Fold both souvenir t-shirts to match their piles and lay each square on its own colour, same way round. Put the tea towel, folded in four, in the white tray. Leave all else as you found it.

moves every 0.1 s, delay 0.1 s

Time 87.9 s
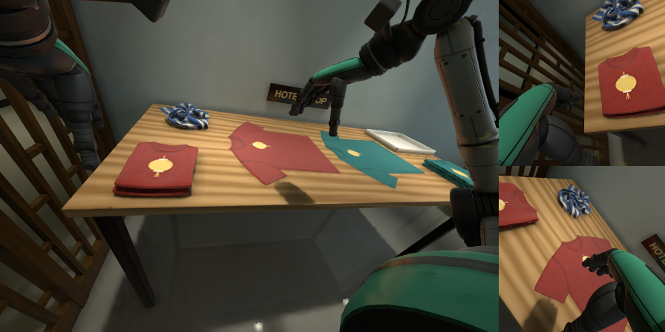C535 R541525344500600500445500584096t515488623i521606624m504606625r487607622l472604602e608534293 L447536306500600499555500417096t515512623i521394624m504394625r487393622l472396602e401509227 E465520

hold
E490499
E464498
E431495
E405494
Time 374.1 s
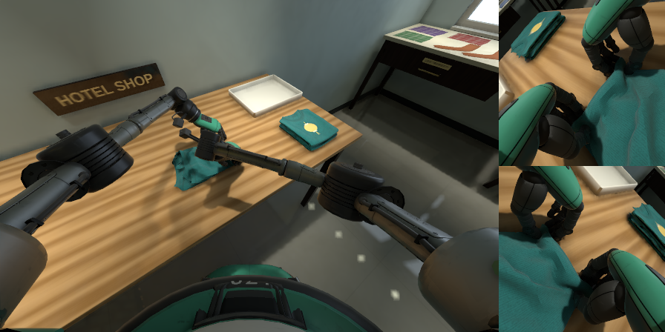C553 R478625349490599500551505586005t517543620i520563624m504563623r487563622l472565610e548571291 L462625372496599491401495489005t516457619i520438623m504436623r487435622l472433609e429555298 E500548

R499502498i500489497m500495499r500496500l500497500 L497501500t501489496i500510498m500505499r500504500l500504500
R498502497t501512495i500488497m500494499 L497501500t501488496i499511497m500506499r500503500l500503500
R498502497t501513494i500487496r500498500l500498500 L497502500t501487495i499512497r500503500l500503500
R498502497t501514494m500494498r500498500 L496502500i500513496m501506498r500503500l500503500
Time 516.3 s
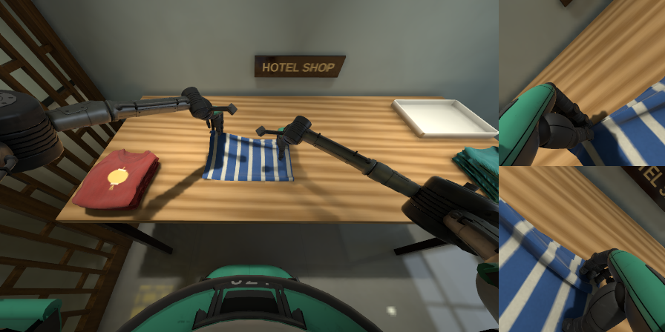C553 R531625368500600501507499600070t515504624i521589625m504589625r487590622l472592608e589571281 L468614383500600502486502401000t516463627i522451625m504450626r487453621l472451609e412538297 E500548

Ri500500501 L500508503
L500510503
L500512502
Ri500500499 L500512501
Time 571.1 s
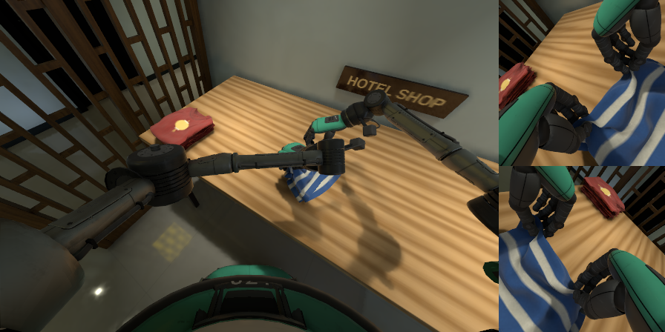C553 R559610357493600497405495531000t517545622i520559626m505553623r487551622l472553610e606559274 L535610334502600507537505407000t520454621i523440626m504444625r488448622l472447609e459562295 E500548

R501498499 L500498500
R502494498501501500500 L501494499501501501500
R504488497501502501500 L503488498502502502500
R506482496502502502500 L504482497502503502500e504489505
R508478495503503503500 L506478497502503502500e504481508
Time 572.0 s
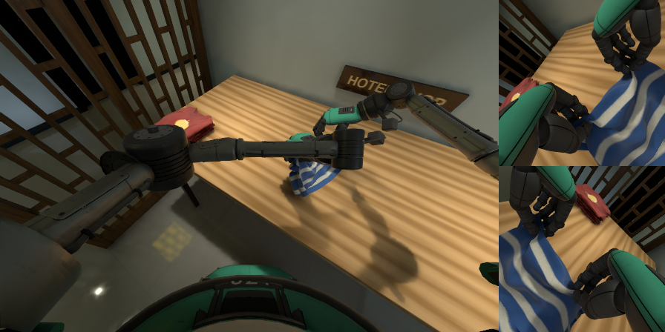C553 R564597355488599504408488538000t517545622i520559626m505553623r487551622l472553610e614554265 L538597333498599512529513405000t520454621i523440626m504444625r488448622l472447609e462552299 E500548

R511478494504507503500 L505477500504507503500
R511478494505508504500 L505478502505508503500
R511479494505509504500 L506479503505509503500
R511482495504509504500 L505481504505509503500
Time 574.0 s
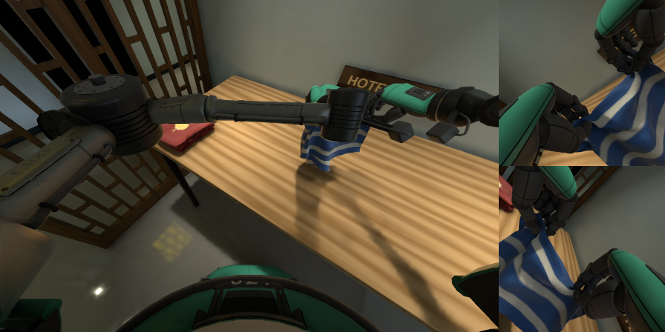C553 R580569346491590543450459576000t516545622i520559626m505553623r487551622l472553610e627519231 L547569344503590543466542416000t520454621i524440626m504445624r488448622l472447609e451536304 E500548

hold
hold
hold
hold
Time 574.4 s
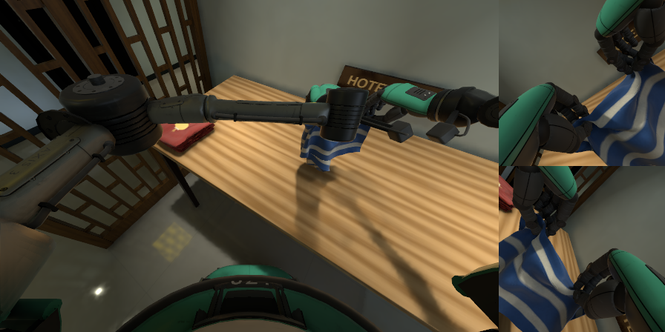C553 R580569346491590542450459576000t516545622i520559626m505553623r487551622l472553610e627519231 L547569344503590544466542416000t520454621i524440626m504445624r488448622l472447609e451536304 E500548

hold
hold
hold
hold
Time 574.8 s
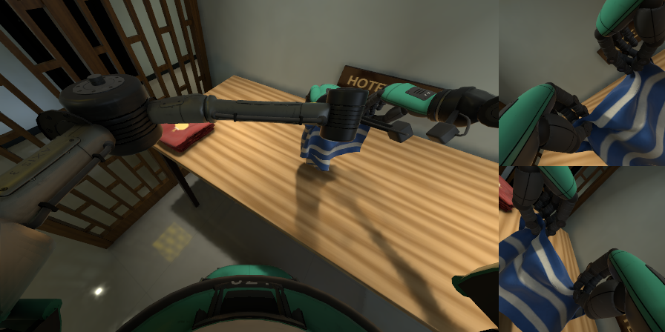C553 R580569346491590542450459576000t516545622i520559626m505553623r487551622l472553610e627519231 L547569344503590543466542416000t520454621i524440626m504445624r488448622l472447609e450537304 E500548

hold
hold
hold
hold
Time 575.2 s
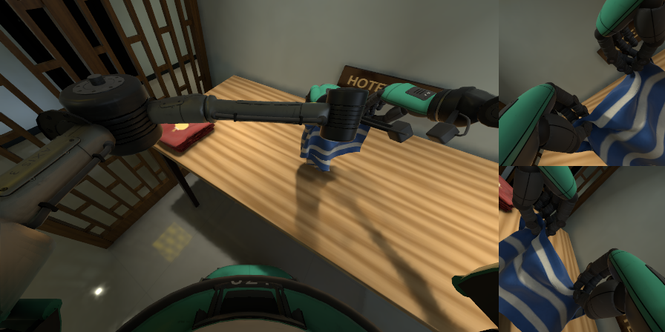C553 R580569346491590542450459576000t516545622i520559626m505553623r487551622l472553610e627519231 L547569344503590543466542416000t520454621i524440626m504445624r488448622l472447609e451537304 E500548

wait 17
Re501507499
hold
Re501511499
hold
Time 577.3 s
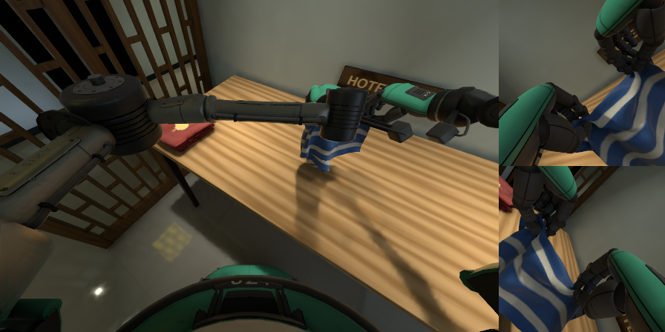C553 R580569346491590543450459576000t516545622i520559626m505553623r487551622l472553610e627522231 L547569344503590544466542416000t520454621i524440626m504445624r488448622l472447609e451537304 E500548

Re501510500
hold
R499498500e501508500
Re501509500
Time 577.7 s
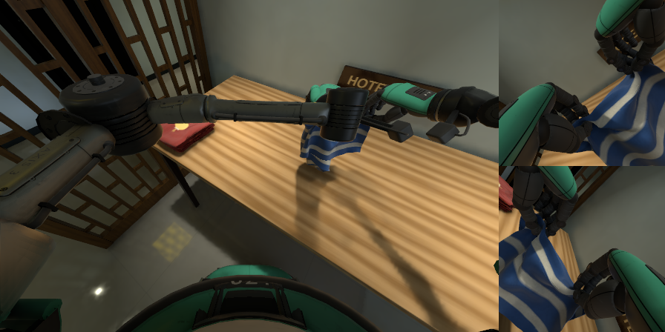C553 R580569346491590542450459576000t516545622i520559626m505553623r487551622l472553610e628526230 L547569344503590544466542416000t520454621i524440626m504445624r488448622l472447609e450537304 E500548

hold
Re500506500 Le500498500
hold
Re500506500 Le500498500
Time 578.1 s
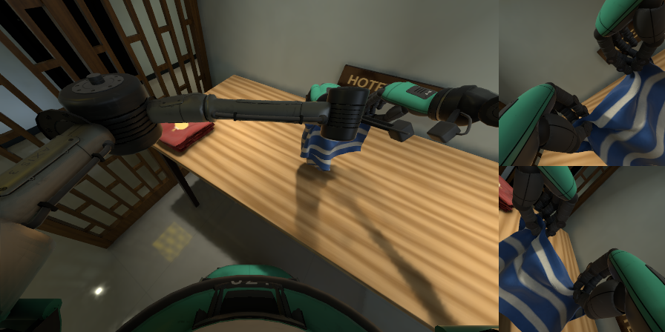C553 R580569346491590542450459576000t516545622i520559626m505553623r487551622l472553610e628528230 L547569344503590544466542416000t520454621i524440626m504445624r488448622l472447609e450536304 E500548

hold
Re500507500 Le500498500
hold
Re500507499 Le500498500
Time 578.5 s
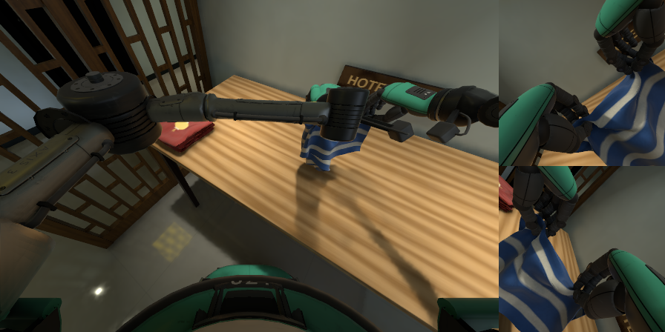C553 R580569346490590542450459576000t516545622i520559626m505553623r487551622l472553610e628530230 L547569344503590544466542416000t520454621i524440626m504445624r488448622l472447609e451535304 E500548

Le499505499
Re500508500 Le500507499
R501500500
Re499509499
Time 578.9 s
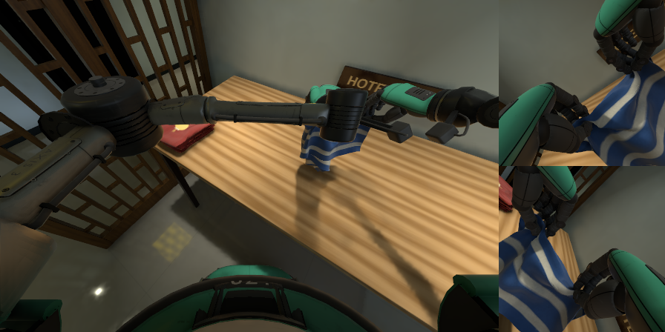C553 R580569346490590542450459576000t516545622i520559626m505554623r487551622l472553610e628534230 L547569344503590543466542416000t520454621i524440626m504445624r488448622l472447609e451537304 E500548

Re499509498
Re499510499
Re499511498
R500500499500501499500e498513501
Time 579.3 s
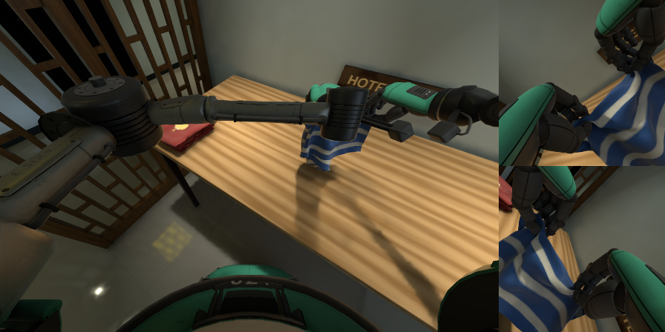C553 R580569346490590542450459576000t516545622i520559626m505554623r487551622l472553610e627538229 L547569344503590544466542416000t520454621i524440626m504445624r488448622l472447609e450537304 E500548

Re498514500
Re498515499
hold
hold
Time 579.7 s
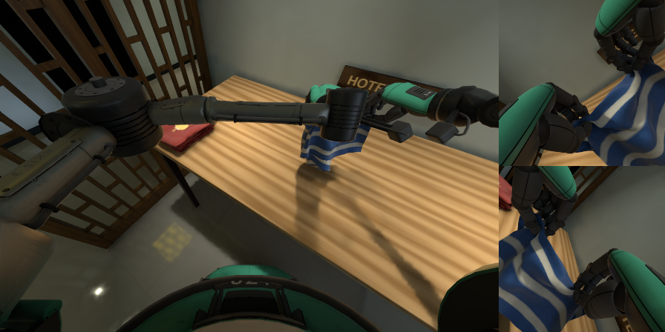C553 R580569346491590543450459577000t516545622i520559626m505554623r487551622l472553610e626543229 L547569344503590543466542416000t520454621i524440626m504445624r488448622l472447609e451537304 E500548

hold
Lt499480490i496519493
Lt498488495i497514495m500503498r500497500l500497500
Lt496503501i498506498m500498500r500493500l500494500
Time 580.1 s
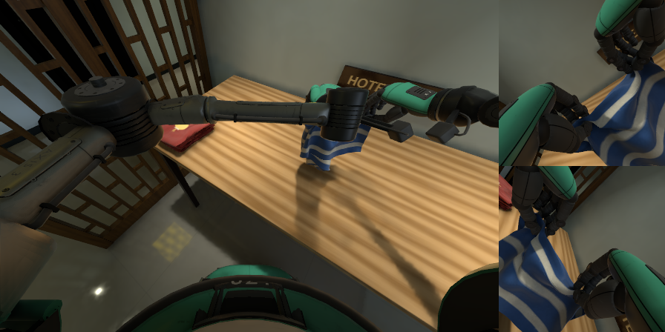C553 R580569346491590543450459577000t516545622i520559626m505554623r487551622l472553610e627543229 L547569344503590544466542416000t519454621i521440626m504445624r488448622l472447609e451537304 E500548

Lt496512503i500501499m500495501r500492500l500493500
Lt496513503i500500499m500495501r500494500l500494500
Lt497512502l500496500
Lt499504501
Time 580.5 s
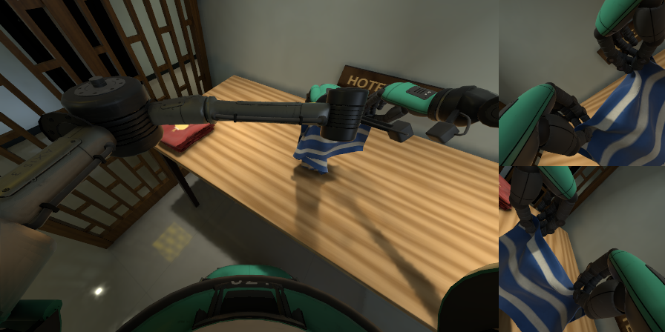C553 R580569346491590543450459577000t516545622i520559626m505554623r487551622l472553610e627543229 L547569344503590544466542416010t515465624i521441625m504440625r488440622l472439609e451537304 E500548

Lr500499500
Lt501502500i500497500m500497500r500496500l500496500
Lt501504500i500495500m500495500r500495500l500495500
hold
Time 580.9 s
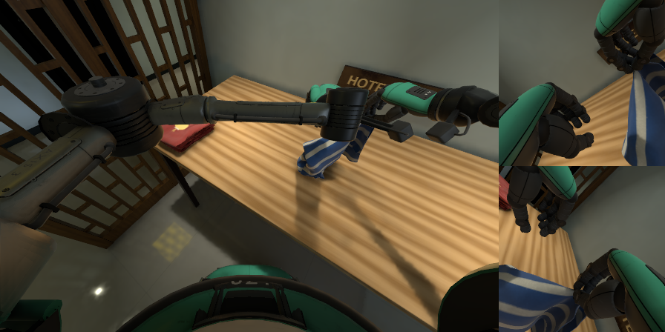C553 R580569346491590543450459577000t516545622i520559626m505554623r487551622l472553610e627543229 L547569344503590544466542416016t515469625i521438625m504438625r488437622l472435609e451537304 E500548

hold
Lr500499500
hold
Lt500502500i500497500m500498500r500497500l500497500
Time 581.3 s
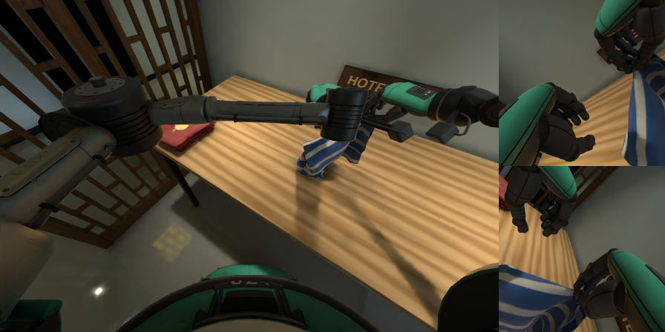C553 R580569346491590543450459577000t516545622i520559626m505554623r487551622l472553610e627543229 L547569344503590544466542416022t515472625i521435625m504434625r488434622l472433609e451537304 E500548

Lt500505500i500495500m500495500r500495500l500495500
hold
hold
hold
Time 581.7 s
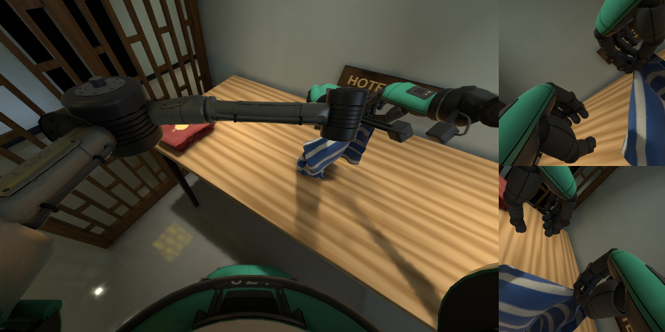C553 R580569346491590543450459577000t516545622i520559626m505554623r487551622l472553610e627543229 L547569344503590544466542416031t515476625i521430625m504430625r488430622l472428609e451537304 E500548

hold
Lt500502500i500498500m500498500r500498500l500497500
Lt500505500i500495500m500495500r500495500l500494500
hold
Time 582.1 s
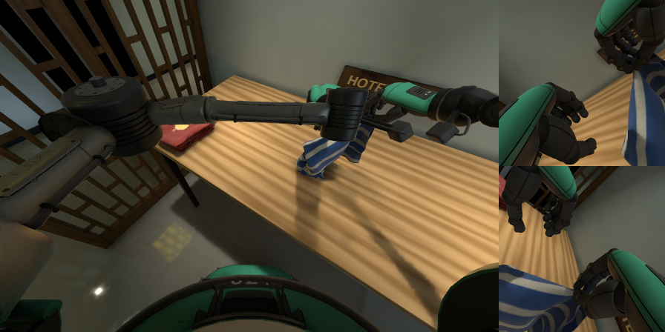C553 R580569346491590543450459577000t516545622i520559626m505554623r487551622l472553610e627543229 L547569344503590544466542416034t515478625i521429625m504428625r488428622l472426609e451537304 E500548

hold
hold
hold
hold
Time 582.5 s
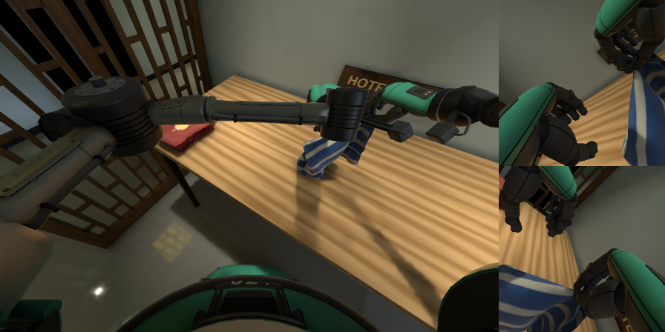C553 R580569346491590543450459577000t516545622i520559626m505554623r487551622l472553610e627543229 L547569344503590544466542416042t515481625i521425625m504424626r488424622l472422609e451537304 E500548

hold
hold
hold
R500496500500500501500 L495495500500501500500
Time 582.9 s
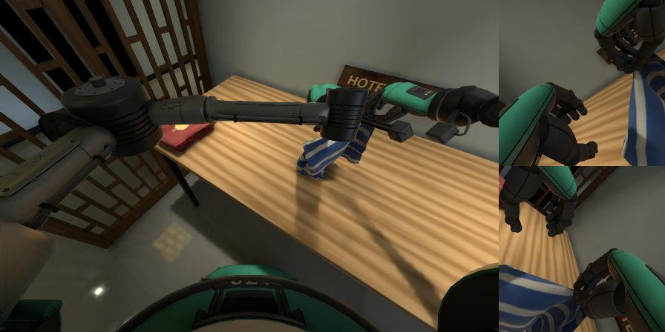C553 R580569346491590543450459577000t516545622i520559626m505554623r487551622l472553610e627543229 L547569344503590544466542416042t515482625i521425625m504424626r488424622l472422609e451537304 E500548

R501491500500501501500 L488490500500501499500
R500485499501503502500e500497498 L480485500500502499500e477492502
R499481499502504503500e500495497 L475483501500503499500e471491501
R499477499502505503500e501495497 L471483502499504498500e466493499
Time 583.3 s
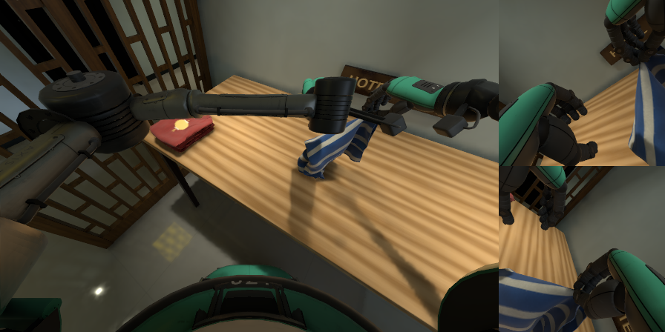C553 R580564346490589544455456578000t516545622i520559626m505554623r487551622l472553610e627542229 L539564344506590543464542417042t515482625i521425625m504424626r488424622l472422609e442535304 E500548

R499473499503506503500e501495498 L470486504499504498500e462497496
R499472499503507504500e501494497 L469491507499505497500e460500494
R497470499504507504500e501493497 L468495510498507497500e458501491
R495470499505508504500 L468498512498508496500e457503488
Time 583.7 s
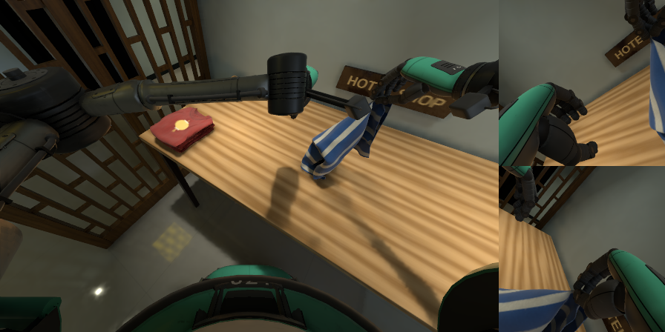C553 R580552346489586549465451579000t516545622i520559626m505554623r487551622l472553610e627539228 L527560347512590541459542419042t515482625i521425625m504424626r488424622l472422609e425534302 E500548

R494468499506509504500 L468497512498508496500
R494469498507509504500 L471499511498509497500
R493468498507509504500m500494498 L475499510498509497500
R493468499507509504500 L480499509499509498500
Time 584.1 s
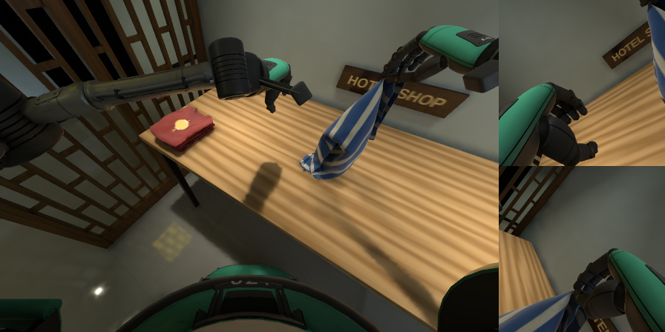C553 R577538345491581558478441578000t516545622i520558626m504554624r487551622l472553610e627538228 L515559351522591536451542424042t515482625i521425625m504424626r488424622l472422609e409535295 E500548

R493468499507508503500 L484501507499508499500
R493469499507508503500r500499500l500499500 L488503505500508500500
R492469499507507503500t503523488 L490505504500508500500
R492469499508507503500i500481492 L491508503500508500500
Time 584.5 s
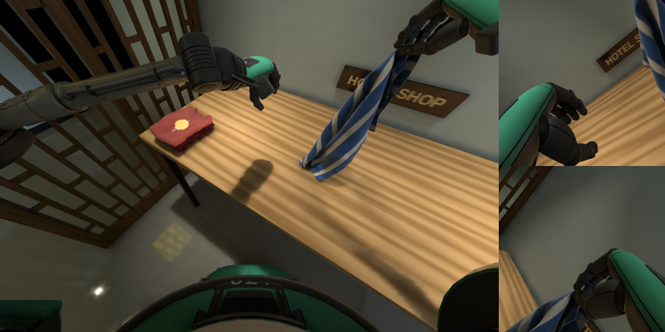C553 R574524345495574567490433573000t516545622i520558626m504553624r487550622l472552610e628534231 L509560354527591533442542430042t515482625i521425625m504424626r488424622l472422609e403535291 E500548

R493469499508507503500 L493509503500507500500
R494475499506506502500 L496508502500505500500
R495482500504504501500 L498505501500504500500
R498491500502502501500
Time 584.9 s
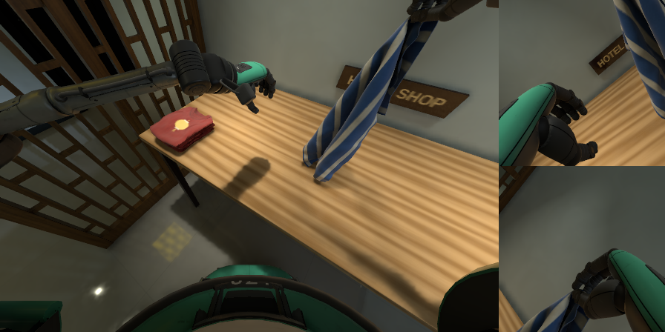C553 R572514345499568574498426568000t517545622i523558626m504553624r487550622l472552610e628529235 L508564354529591530437542435042t515482625i521425625m504424626r488424622l472422609e400536290 E500548

L500501500
R500499499
hold
hold
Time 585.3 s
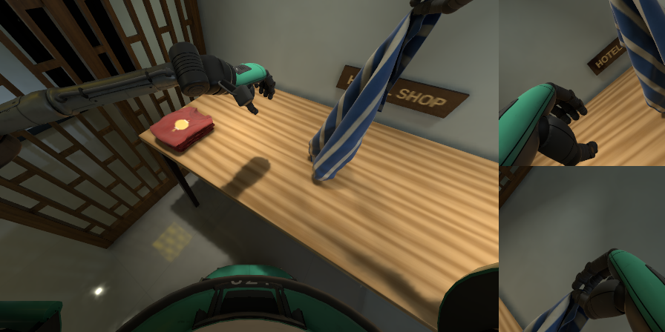C553 R572513345499567574499426567000t517545622i523558626m504553624r487550622l472552610e628529235 L508564355530591530436542436042t515482625i521425625m504424626r488424622l472422609e400536290 E500548

hold
hold
hold
hold
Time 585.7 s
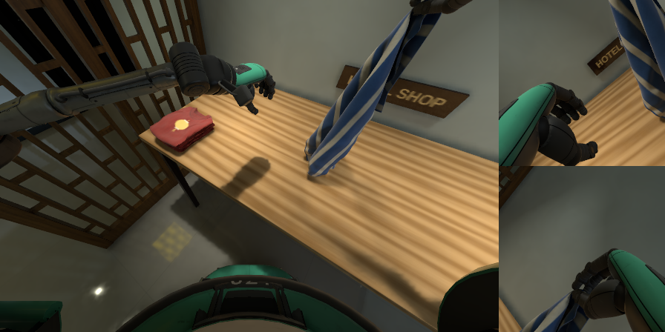C553 R571513345499567574499426567000t517545622i523558626m504553624r487550622l472552610e628529235 L508564355530591530436542435042t515482625i521425625m504424626r488424622l472422609e400536290 E500548

hold
hold
hold
hold
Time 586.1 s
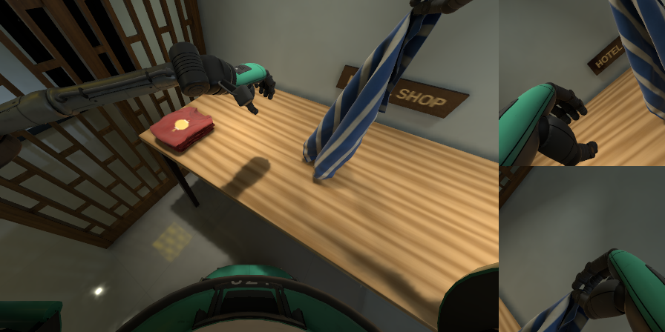C553 R571513345499567574499426567000t517545622i523558626m504553624r487550622l472552610e628529235 L508564354530591530436542435042t515482625i521425625m504424626r488424622l472422609e400536290 E500548

hold
hold
hold
hold
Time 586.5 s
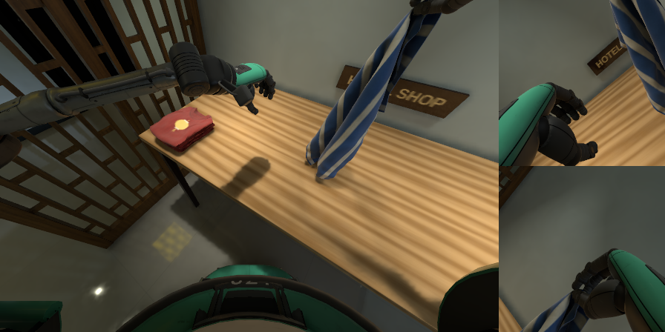C553 R571513345499567574499426567000t517545622i523558626m504553624r487550622l472552610e628529235 L508564354530591530436542435042t515482625i521425625m504424626r488424622l472422609e400536290 E500548

hold
hold
hold
hold
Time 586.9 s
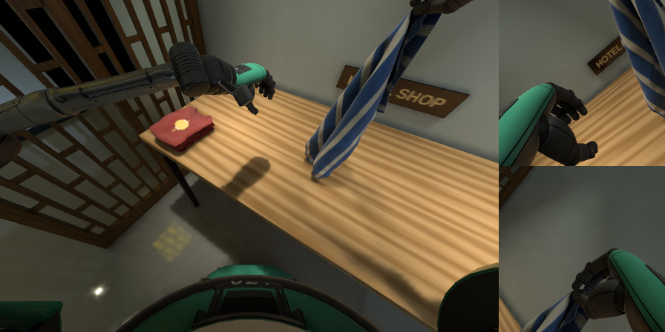C553 R571513345499567574499426567000t517545622i523558626m504553624r487550622l472552610e628529235 L508564354530591530436542435042t515482625i521425625m504424626r488424622l472422609e400536290 E500548

hold
hold
hold
hold
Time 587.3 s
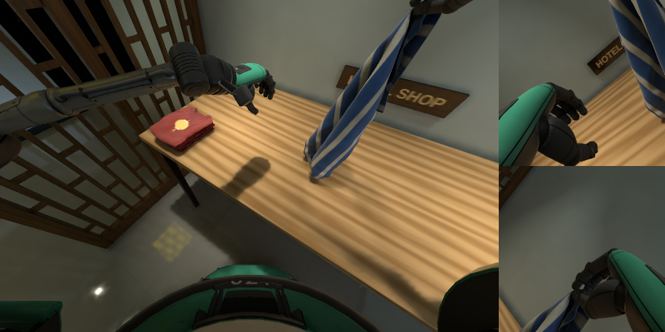C553 R571513345499567574499426567000t517545622i523558626m504553624r487550622l472552610e628529235 L508564355530591530436542435042t515482625i521425625m504424626r488424622l472422609e400536290 E500548

hold
hold
hold
hold
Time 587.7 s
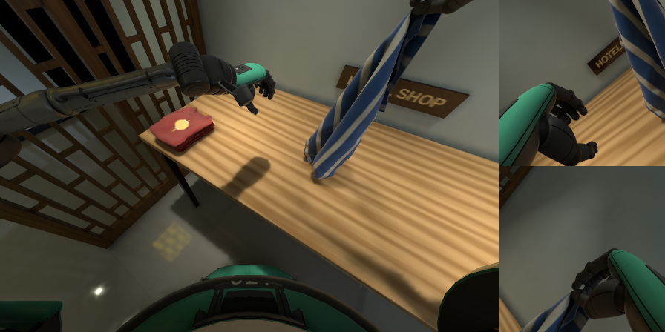C553 R571513345499567574499426567000t517545622i523558626m504553624r487550622l472552610e628529235 L508564355530591530436542435042t515482625i521425625m504424626r488424622l472422609e400536290 E500548

hold
hold
hold
hold
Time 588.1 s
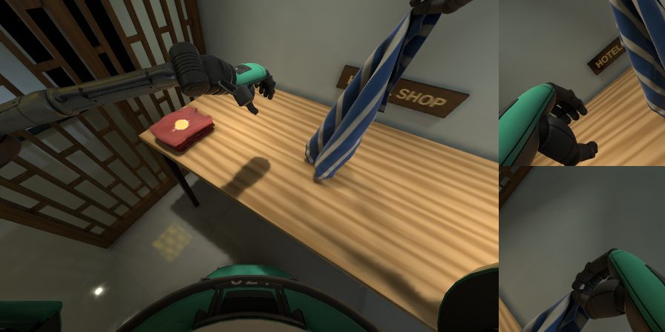C553 R571513345499567574499426567000t517545622i523558626m504553624r487550622l472552610e628529235 L508564355530591530436542435042t515482625i521425625m504424626r488424622l472422609e400536290 E500548

hold
hold
hold
hold
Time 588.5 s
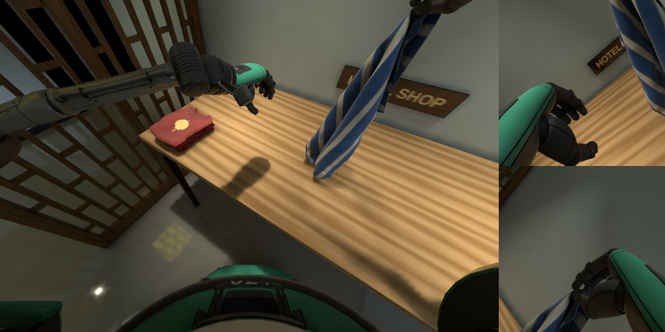C553 R571513345499567574499426567000t517545622i523558626m504553624r487550622l472552610e628529235 L508564355530591530436542435042t515482625i521425625m504424626r488424622l472422609e400536290 E500548

hold
hold
hold
hold
